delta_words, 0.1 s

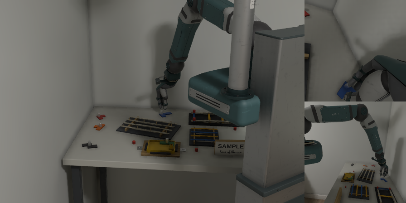R 54 716 1795, 6 99 -13, -40 14 91, 16, tips 15 32 125, 21 63 126, 4 62 126. Camera 768, 0 36 93, 100 0 0

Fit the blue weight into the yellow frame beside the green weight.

R left 3 down 5 away 5 tipaway 0 close 1i500500500
